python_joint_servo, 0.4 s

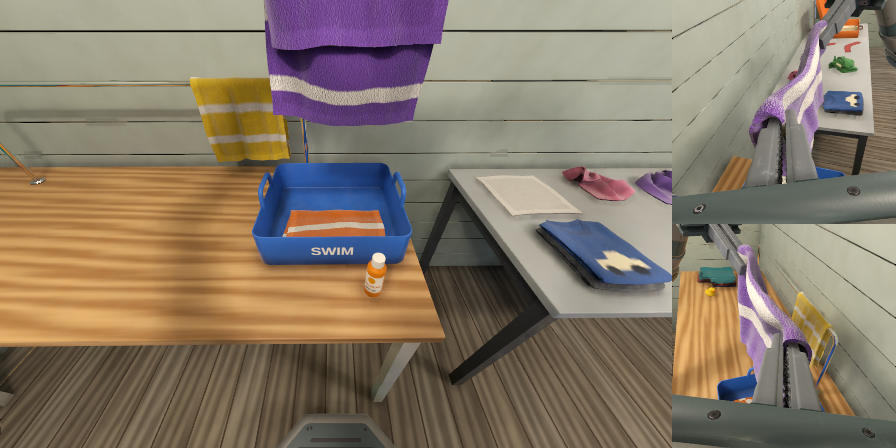R joints 117 41 -54 78 -60 77 -8, 603 -148 634, 37 85 -37, 92 -39 0, 3. L joints 119 37 -60 78 122 -71 -8, 605 83 633, 33 -87 -37, -93 -36 -1, 5. Torso joints 564. Base. Head 0 42. Camera 139 0 496, 74 0 -67, 0 -100 0
right.servo_j([2.043, 0.710, -0.948, 1.356, -1.041, 1.346, -0.141])
right.gripper.move(0.003)
left.servo_j([2.085, 0.639, -1.051, 1.369, 2.132, -1.242, -0.132])
left.gripper.move(0.005)
torso.move(0.564)
base.move(0.000, 0.000, 0.000)
head.move(-0.001, 0.734)

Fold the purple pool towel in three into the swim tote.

right.servo_j([2.030, 0.722, -0.946, 1.388, -1.039, 1.337, -0.135])
right.gripper.move(0.000)
left.servo_j([2.070, 0.658, -1.047, 1.407, 2.131, -1.229, -0.124])
left.gripper.move(0.004)
